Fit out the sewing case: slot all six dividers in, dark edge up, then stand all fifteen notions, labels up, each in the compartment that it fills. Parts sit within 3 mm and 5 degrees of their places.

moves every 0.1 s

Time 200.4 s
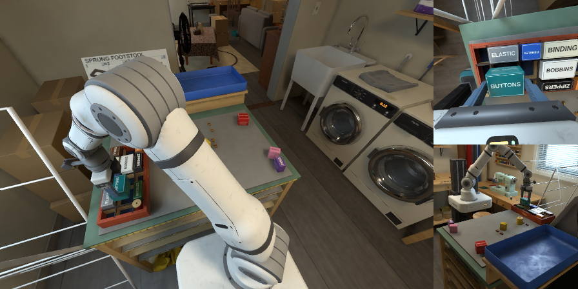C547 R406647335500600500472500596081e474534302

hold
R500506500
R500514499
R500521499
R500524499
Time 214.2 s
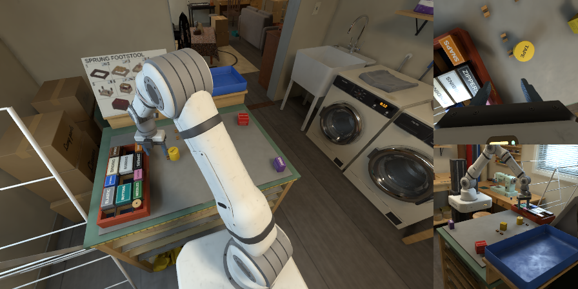C547 R434652379500600500600500498066e484538323

R532506536500513500500
R527510530500511500500
R517512518500507499500
R507511508501503499500
R501507502501501500500
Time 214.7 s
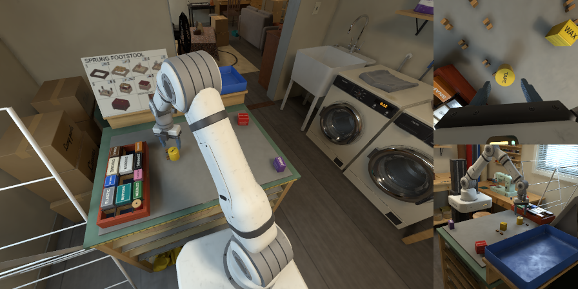C547 R446657392500600500598500482066e488542331

hold
hold
R500500500
hold
hold
R500506501
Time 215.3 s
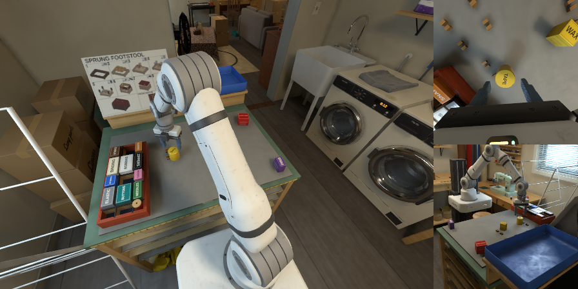C547 R446658392500600500598500481066e488542332

R500512501
R499517502
R499518501
R500515500
R500509500
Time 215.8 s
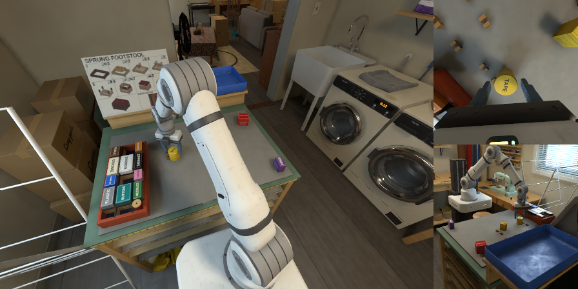C547 R445666393500600500598500481066e485546335

R500504500
hold
hold
R500499500500500500482
hold
hold
